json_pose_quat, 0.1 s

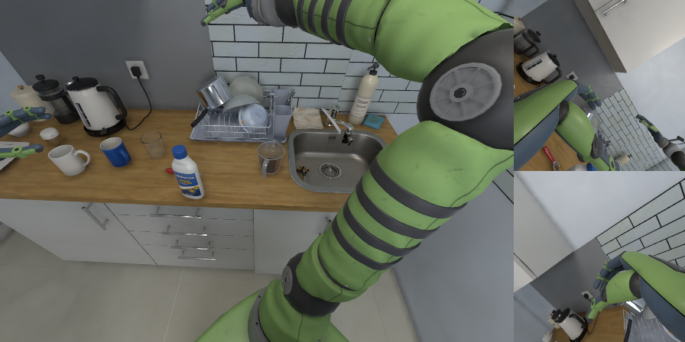R 615 -420 1349, 76 54 -36, 62 -76 16, 41, tips 15 12 147, 23 68 144, 6 68 144. L 608 30 1214, -27 -96 8, -96 26 -8, 104, tips 15 19 143, 23 -100 144, 6 -100 144. Camera 31 -54 1483, 51 -46 -73, -67 -74 0
{"right": {"position": [0.615, -0.420, 1.349], "rotation": [0.124, -0.761, -0.320, -0.550], "gripper": 0.041, "thumb": [0.015, 0.012, 0.147], "index": [0.023, 0.068, 0.144], "middle": [0.006, 0.068, 0.144]}, "left": {"position": [0.608, 0.030, 1.214], "rotation": [0.566, 0.387, -0.558, 0.468], "gripper": 0.104, "thumb": [0.015, 0.019, 0.143], "index": [0.023, -0.100, 0.144], "middle": [0.006, -0.100, 0.144]}}

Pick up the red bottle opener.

{"right": {"position": [0.639, -0.392, 1.328], "rotation": [0.120, -0.746, -0.424, -0.500], "gripper": 0.028, "thumb": [0.016, 0.023, 0.148], "index": [0.022, 0.060, 0.142], "middle": [0.006, 0.064, 0.143]}, "left": {"position": [0.624, 0.024, 1.202], "rotation": [0.569, 0.378, -0.570, 0.456], "thumb": [0.015, 0.018, 0.143], "middle": [0.006, -0.101, 0.144]}}
